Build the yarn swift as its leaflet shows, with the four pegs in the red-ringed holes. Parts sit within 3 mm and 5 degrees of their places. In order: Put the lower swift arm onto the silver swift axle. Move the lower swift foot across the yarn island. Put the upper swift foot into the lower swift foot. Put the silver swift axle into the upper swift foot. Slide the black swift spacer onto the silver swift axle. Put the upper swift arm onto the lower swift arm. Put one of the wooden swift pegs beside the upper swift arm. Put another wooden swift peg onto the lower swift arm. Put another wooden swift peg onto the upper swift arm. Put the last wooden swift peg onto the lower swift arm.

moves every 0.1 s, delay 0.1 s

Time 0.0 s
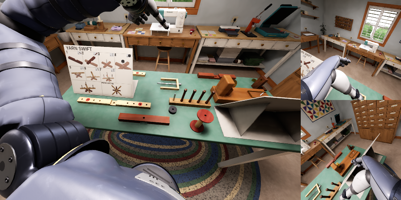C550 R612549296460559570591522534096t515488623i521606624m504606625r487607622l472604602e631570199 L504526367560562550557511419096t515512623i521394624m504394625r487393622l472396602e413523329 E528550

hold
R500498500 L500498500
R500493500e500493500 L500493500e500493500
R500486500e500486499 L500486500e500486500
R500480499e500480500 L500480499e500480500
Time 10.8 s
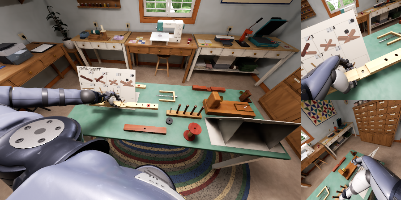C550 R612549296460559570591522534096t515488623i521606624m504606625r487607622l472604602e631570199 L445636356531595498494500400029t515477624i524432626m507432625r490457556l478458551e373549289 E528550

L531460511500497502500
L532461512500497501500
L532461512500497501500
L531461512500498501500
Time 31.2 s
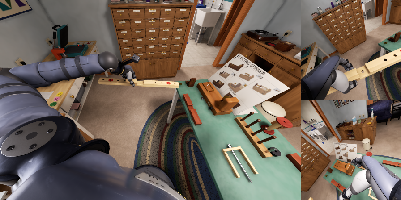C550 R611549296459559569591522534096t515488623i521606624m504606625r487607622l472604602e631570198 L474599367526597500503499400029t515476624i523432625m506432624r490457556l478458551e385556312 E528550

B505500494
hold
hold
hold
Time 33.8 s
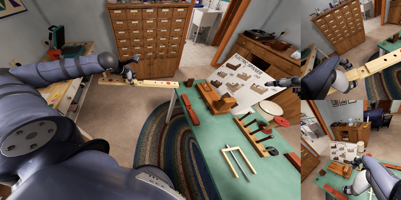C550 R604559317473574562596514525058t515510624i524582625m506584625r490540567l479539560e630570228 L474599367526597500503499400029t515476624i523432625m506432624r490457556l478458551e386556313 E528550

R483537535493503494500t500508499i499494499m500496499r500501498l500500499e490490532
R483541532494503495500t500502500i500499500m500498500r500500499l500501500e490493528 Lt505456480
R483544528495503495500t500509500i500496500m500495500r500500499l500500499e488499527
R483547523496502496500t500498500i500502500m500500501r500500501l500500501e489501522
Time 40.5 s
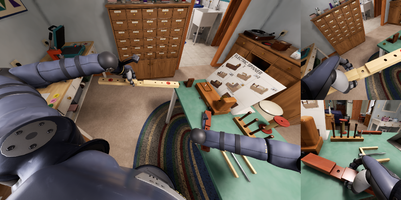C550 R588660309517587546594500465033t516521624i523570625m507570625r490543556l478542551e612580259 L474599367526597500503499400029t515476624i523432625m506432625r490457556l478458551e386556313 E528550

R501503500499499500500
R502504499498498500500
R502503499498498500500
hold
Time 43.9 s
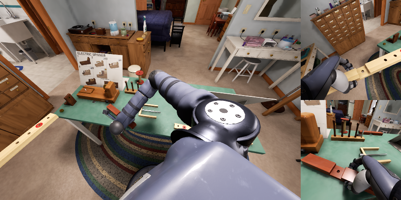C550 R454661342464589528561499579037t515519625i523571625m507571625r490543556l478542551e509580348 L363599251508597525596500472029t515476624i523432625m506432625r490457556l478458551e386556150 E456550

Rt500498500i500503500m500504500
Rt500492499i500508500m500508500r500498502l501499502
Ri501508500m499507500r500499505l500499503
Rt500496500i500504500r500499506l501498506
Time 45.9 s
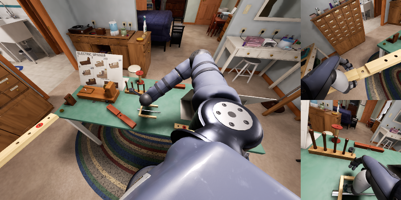C550 R490650373472594517546498589052t515513625i523580625m506580625r490540567l479540559e554560355 L363599251508597525596499472029t514476624i523432625m506432625r490457556l478458551e386556150 E456550

R540502535498495496500e546501483
R541501535498495496500e537496484
R540501535499495496500e532497484
R539501535499495496500e529498484
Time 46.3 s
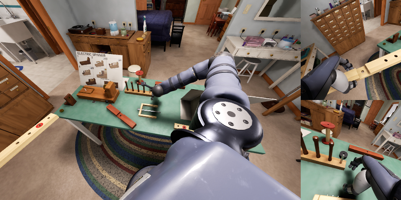C550 R508650388476596512538498592052t515513625i523580625m506580625r490540567l479540559e573559348 L363599251508597525596500472029t514476624i523432625m506432625r490457556l478458551e386556150 E456550

R540502535499495496500
R540501535499495496500
R540501535498495496500
R539501535498494496500
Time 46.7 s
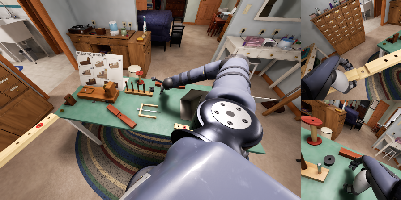C550 R525651403481598508531498595052t515513625i523580625m506580625r490540567l479540559e583558342 L363599251508597525596500472029t514476624i523432625m506432625r490457556l478458551e386556150 E456550

R540501535499494496500
R540501535499495496500
R539501535499495496500 Lt507457480m499521491
R538501534499495496500
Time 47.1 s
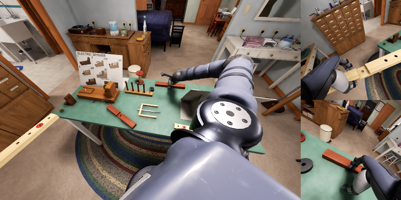C550 R543652418486599504523499597052t515513625i523580625m506580625r490540567l479540559e586558340 L363599251508597525596500472029t514476624i523432625m506432625r490457556l478458551e386556150 E456550

R533501528499496496500
R524501520499497497500
R514500512500498498500
R506500506
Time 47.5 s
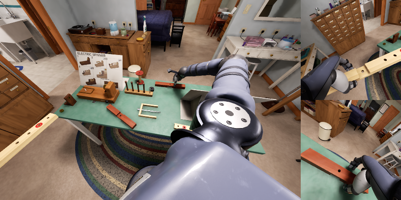C550 R555653429490600502517500598052t515513625i523580625m506580625r490540567l479540559e583559342 L363599251508597525596500472029t514476624i523432625m506432625r490457556l478458551e386556150 E456550

R503500502500499499500
hold
hold
R500501500
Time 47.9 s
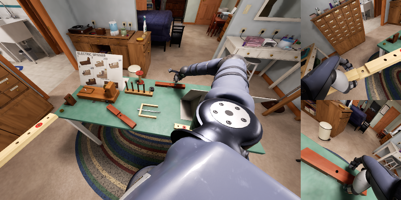C550 R557653430491600502516500599052t515513625i523580625m506580625r490540567l479540559e582559343 L363599251508597525596499472029t514476624i523432625m506432625r490457556l478458551e386556150 E456550

R501509500
R501517500
R500521500
R500520500
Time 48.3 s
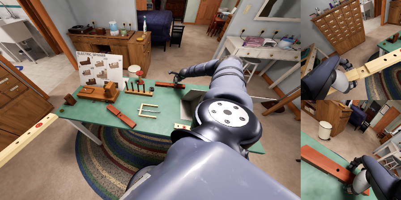C550 R557657430491600502516500599052t515513625i523580625m506580625r490540567l479540559e580561344 L363599251508597525596500472029t514476624i523432625m506432625r490457556l478458551e386556150 E456550

R500512500
R501504500
hold
hold
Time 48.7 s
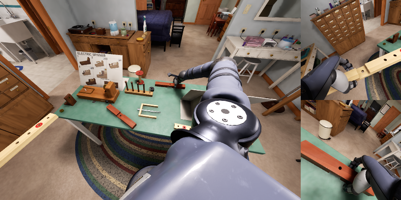C550 R557662430491600502516500599052t515513625i523580625m506580625r490540567l479540559e577563346 L363599251508597525596499472029t514476624i523432625m506432625r490457556l478458551e386556150 E456550

Rt500504500i500496500m500496500
Rt500505500i500495500m500495500
Rt500505500i500495500m500495500
Rt500505500i500495500m500495500
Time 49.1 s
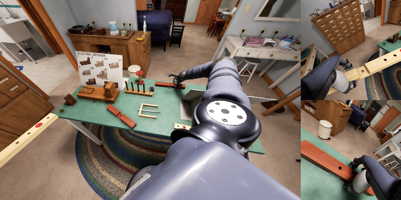C550 R557662430491600502516500599044t515517625i523576625m506576625r490540567l479540559e577563346 L363599251508597525596499472029t514476624i523432625m506432625r490457556l478458551e386556150 E456550

Rt500504500i500495500m500495500
Rt500499500i500495500m500495500
Ri500495500m500498500
Rt501518496i500493498m500493497r500500498l500500499
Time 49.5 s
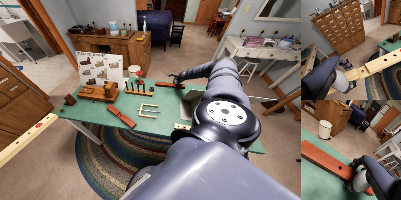C550 R557662430491600502516500599038t515518625i523571625m506571626r490540567l479540559e577563346 L363599251508597525596499472029t514476624i523432625m506432625r490457556l478458551e386556150 E456550

Rt503537488i499487496m499486494r500500497l500500498
Rt505548479i498481493m499480491r500500497l500500497
Rt505545481i497479493r500500497
Ri497478493m499478491r500500497l501501498
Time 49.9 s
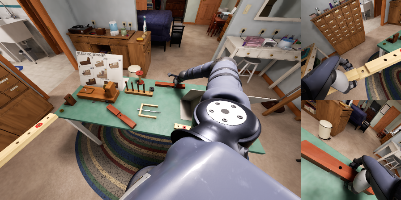C550 R557662430491600502516500599033t515522624i524570625m506571625r490540564l479540557e577563346 L363599251508597524596499472029t514476624i523432625m506432625r490457556l478458551e386556150 E456550

Rr500500497l501501498
Rr500500497l501501498
hold
R500497500r500501497l500500498
R500489500500500502500 Lt505457481m499520492
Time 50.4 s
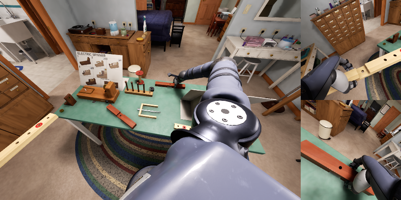C550 R557662430491600502516500599033t515522624i523570625m506570625r490540560l479541554e577563346 L363599251508597525596500472029t514476624i523432625m506432625r490457556l478458551e386556150 E456550

R500479497500499504500r500501498l500500498
R498472485500494503500
R493468471500489502500i498477493r500501499l500501499
R489469460500485501500
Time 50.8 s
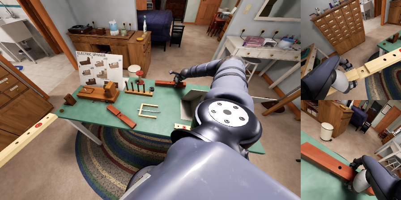C550 R556655427488599501512500599033t515522624i523571625m506570625r490541557l479541552e584560341 L363599251508597524596499472029t514476624i522432625m504432625r490457556l478458551e386556150 E456550

R487474454500482501500
R484478453500481501500r499501499
R481480453500481500500
R475482454500481500500
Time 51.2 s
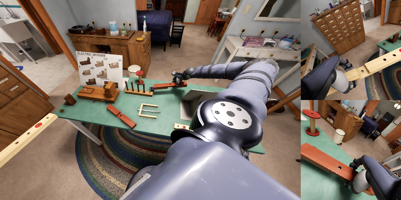C550 R551643409487599499488500599033t515522624i523570625m506570625r490542557l478542551e599556328 L363599251508597525596499472029t514476624i522432625m504432625r490457556l478458551e386556150 E456550

R469486456499482501500
R461491462499484501500e503500494
R455496467499486500500e496502504
R451501473499489500500e489503514
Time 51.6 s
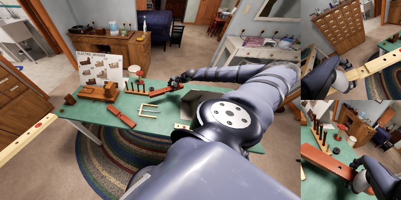C550 R538637391488599496463499593033t515522624i523570625m506570625r489542556l478542551e605554320 L363599251508597525596500472029t514476624i522432625m504432625r490457556l478458551e386556151 E456550

R449504477499490501500e483503521
R448506479499491501500
R448506480499492501500
R449506480500492501500
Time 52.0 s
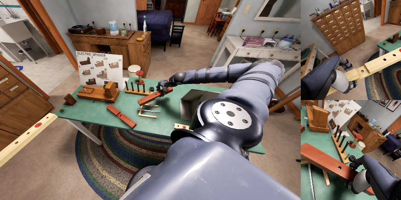C550 R516638381489599493449500586033t515522624i523570625m506570625r489542556l478542551e598556328 L363599251508597525596500472029t514476624i522432625m504432625r490457556l478458551e386556150 E456550

R449506481500492501500 Lt504457480m501520492
R448506481500492500500
R448506480500492500500e461504528
R449505480500492501500e457502526
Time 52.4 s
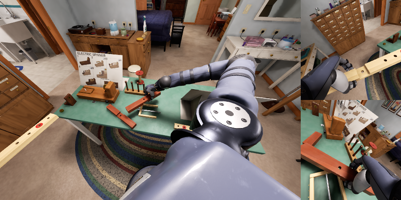C550 R494641372490599492439500579033t515522624i523570625m506570625r489542556l478542551e585558341 L363599251508597524596500472029t513476624i522432625m505432625r490457556l478458551e386556150 E456550

R449504481500491501500e455503523
R449505481500491500500e454506520
R449506481500492500500e453508517
R450507481500492501500
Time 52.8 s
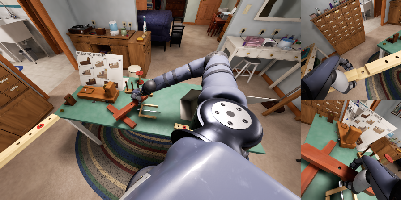C550 R472644364491599491430500571033t515522624i523570625m506570625r489542556l478542551e566560351 L363599251508597524596500472029t512476624i522433625m505432625r490457556l478458551e386556150 E456550

R454508482500493501500
R469512488500495501500 Lt507457481m500521491
R485516494
R496512498
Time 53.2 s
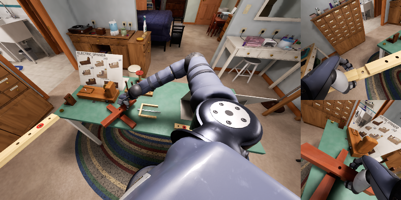C550 R453648357492599490423500563033t515522624i523570625m506570625r489542556l478542551e548564356 L363599251508597524596499472029t512476624i522433625m505432625r490457556l478458551e387556150 E456550

R499505499
R500501500
hold
Lt508457481
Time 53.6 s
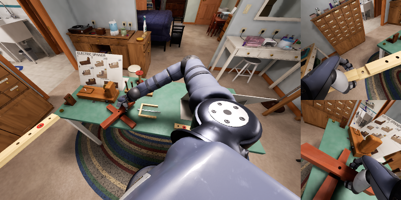C550 R451652357491599490423500563033t515522624i523570625m506570625r489542556l478542551e545566356 L363599251508597525596500472029t512476624i523433625m506432625r490457556l478458551e386556150 E456550

hold
hold
hold
R501501500499499500500
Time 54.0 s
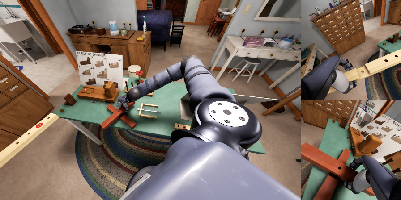C550 R451652357491599490423500563033t515522624i523570625m506570625r489542556l478542551e546566356 L363599251508597525596499472029t513477624i523432625m506432625r490457556l478458551e386556150 E456550

R500502500498498501500
R500503500498498501500
R501503500499498501500
R501502500499498501500
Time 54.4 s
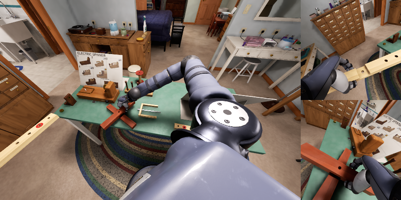C550 R451653357491599488421500562033t515522624i523570625m506570625r489542556l478542551e546566356 L363599251508597525596499472029t513477624i523432625m506432625r490457556l478458551e386556150 E456550

R501502500
R500504500
R500507499
R500510500
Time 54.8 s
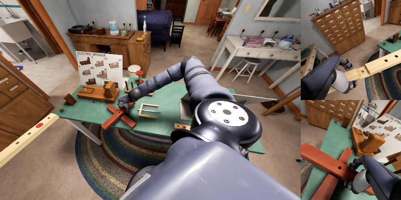C550 R451654357490599487420500560033t515522624i523570625m506570625r489542556l478542551e546567356 L363599251508597525596499472029t513477624i523432625m506432625r490457556l478458551e386556150 E456550

R501512500
R501511500
R500510500
R501508500
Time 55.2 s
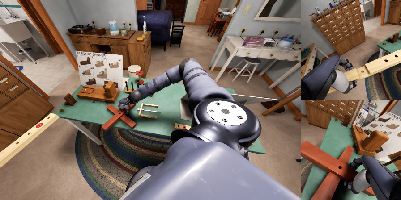C550 R451659357490599487420500560033t515522624i523571625m506570625r489542556l478542551e545570355 L363599251508597525596499472029t513477624i523432625m506432625r490457556l478458551e386556150 E456550

R501504499
Lt508457481m499521491
hold
R500499500
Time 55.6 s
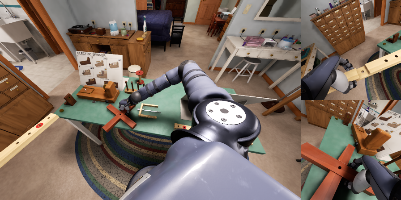C550 R452661356490599487420500560033t515522624i523571625m506570625r489542556l478542551e544571355 L363599251508597524596499472029t514477624i523432625m506432625r490457556l478458551e386556150 E456550

hold
hold
hold
R500500500t501524494i499488497m500489497
Rt500499500i500499500m500499500 Lt504456480
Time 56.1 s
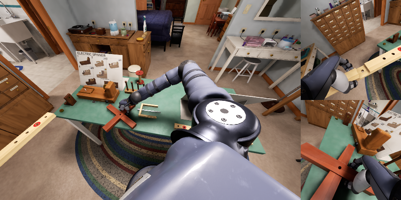C550 R451661356490599487420500560033t515522624i523571625m506570625r489542556l478542551e544571355 L363599251508597524596499472029t516477624i522432625m505433625r490457556l478458551e386556150 E456550

Rt500499500i500502500m500501500
Rt500498500i500503500m500503500
Rt500498500i500504500m500504500
Rt500493499i500507500m500508500r500499502l500499501
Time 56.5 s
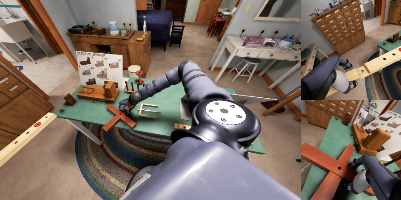C550 R451662357490599487420500560039t515519625i523573626m506572625r489542556l478542551e544571355 L363599251508597525596499472029t515477624i522432625m505433625r490457556l478458551e386556150 E456550

Rt500493500i500507500m500507500r501497503l500500503
Rt500496500r500499506l500499503
Rr500499504l501498506
Rt500501500r500500503
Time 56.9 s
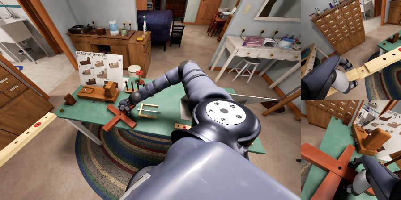C550 R451662357490599487420500560053t515512624i523580626m506580625r490540560l478541554e544571355 L363599251508597525596499472029t515477624i522432625m505433625r490457556l478458551e386556150 E456550

R501493500r500500502l500500503
R501482500r500500502l500500502
R501470500r500500502
R500462501r500500502 Lt504456480
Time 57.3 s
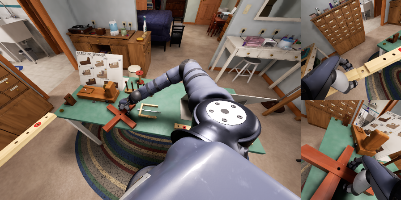C550 R452658357490599487420500560053t515513624i523581626m506580625r490540564l478540558e545569355 L363599251508597524596499472029t515477624i522432625m505433625r490457556l478458551e386556150 E456550

R500461501r500500502e508475502
R501467500
R501478500
hold
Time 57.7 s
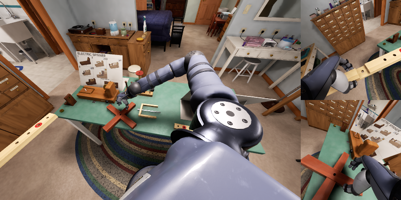C550 R452643357490599487420500560053t515513624i523581626m506580625r490540566l478539559e549561356 L363599251508597525596500472029t514477624i522432625m505433625r490457556l478458551e386556150 E456550

R500498501
hold
hold
Ri500501500m500499500
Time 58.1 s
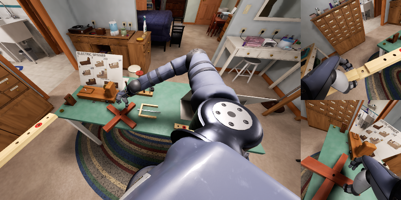C550 R452641357490599487420500560053t515513624i523581626m506580625r490540566l478539559e549559356 L363599251508597524596499472029t514477624i522432625m505433625r490457556l478458551e386556150 E456550

Rt500494501i499507501m499490497
Rt500485501i496516501m499471479
Rt500479499i494520499m500466460 Lt504456480
Rt500482498i493516497m501477457
Rm501492476
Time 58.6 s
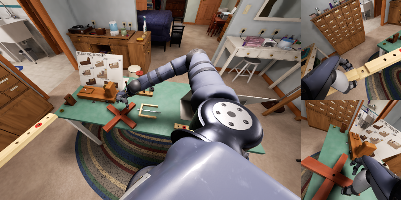C550 R452641357490599487420500560060t515499625i520597626m505551602r490540566l478539559e549559356 L363599251508597525596499472029t514477624i522432625m505433625r490457556l478458551e386556150 E456550

hold
Rm500500496
hold
R502497500500503500500t500512501i500492501
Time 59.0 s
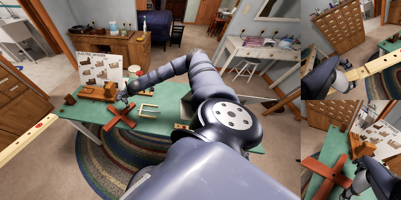C550 R452641357490599487420500560071t515488623i515605624m506543576r490540566l478539559e549559356 L363599251508597525596500472029t513477624i522433625m505432625r490457556l478458551e386556150 E456550

R505492500500507501500t500516500i500488501
R508487501499511502500t500514498i500488501
R512482501498514503500t500510493i500493498
R514480501498517503500t501511486i500491489
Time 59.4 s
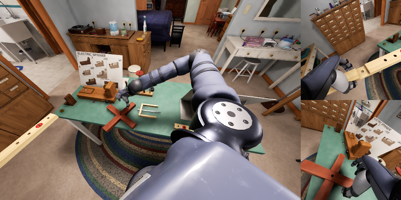C550 R454637357487598487428499570047t515505623i515591626m506543575r490540566l478539559e552559355 L363599251508597525596499472029t513477624i522433625m505432625r490457556l478458551e386556150 E456550

R514479502498518503500t501510486i501488483
R515481504498518503500t501511490i501490485
R516484506498518503500t501510495i501491492
R518488508499518503500i501490498
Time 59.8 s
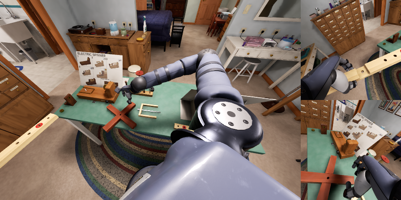C550 R460628359479597489449499586026t516519608i516577609m506543575r490540566l478539559e560559354 L363599251508597525596499472029t513477624i522432625m505432625r490457556l478458551e386556150 E456550

R520492511499518503500i500495499
R522496515499518503500t500501500i501495500
R523500518499518504500
R525504522499518504500t500501500
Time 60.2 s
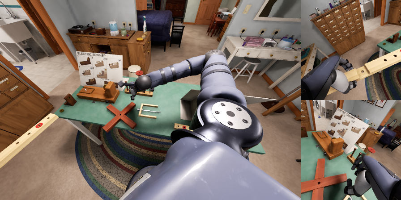C550 R469625364471596494474498597017t517524606i517569608m506543575r490540566l478539559e566559351 L363599251508597525596499472029t513477624i522433625m505432625r490457556l478458551e386556150 E456550

R527508525499518503500t500500499i500498499m500500499
R529512529499518503500t500507498i501493497m500500497r500501498l501500498e513499494
R530517532500518504500t500501500i500498500m500500499r500501500l501500500
R532520535501518504500t501505499i501496499m500500499r500500498l500500499
